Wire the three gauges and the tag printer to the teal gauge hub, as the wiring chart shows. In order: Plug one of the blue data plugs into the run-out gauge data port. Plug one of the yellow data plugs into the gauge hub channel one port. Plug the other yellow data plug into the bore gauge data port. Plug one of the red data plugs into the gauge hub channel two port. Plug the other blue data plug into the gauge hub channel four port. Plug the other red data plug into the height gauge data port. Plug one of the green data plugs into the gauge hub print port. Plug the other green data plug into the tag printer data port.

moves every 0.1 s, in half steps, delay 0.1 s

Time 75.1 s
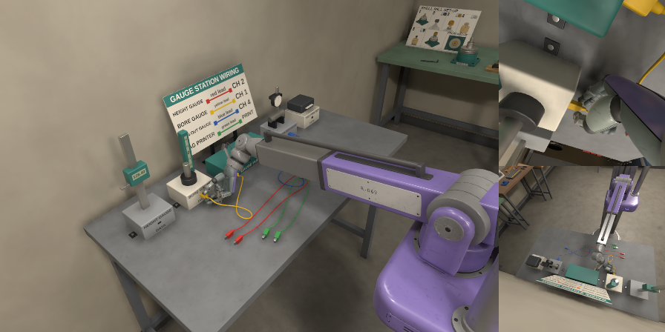C536 R448708489417513446518598497022t516543621i521580624m505581625r492525574l481528573e503668496

R520498514m502495497
R538490523500500500500m500498498
R546462519508506501500m497503499
R539434504516508502500m496505501
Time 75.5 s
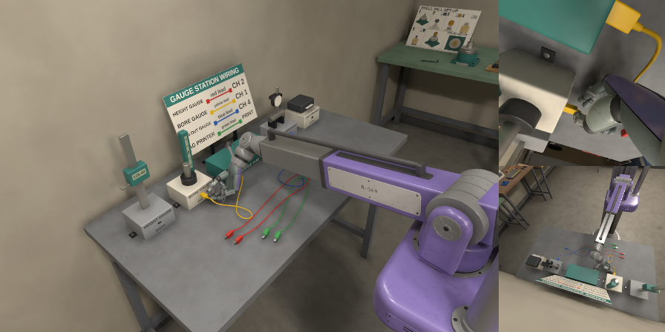C536 R453707493417514447518598497019t516544621i522580624m507575622r492525574l481528573e507667498

R522424481535504498500t500499500i500501499
R507434460550498491500t499499500i500502499m499502501
R494450447558492488500i500500499
R491464443558488488500t499499500
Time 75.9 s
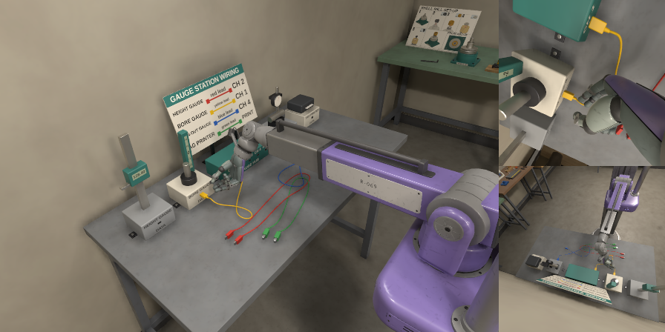C536 R457693488417530454521595524023t516543621i522581623m504580623r492525574l481528573e512651486

R486476439558486488500
R487484433558484488500
R484488430557480491500
R483492425554478493500
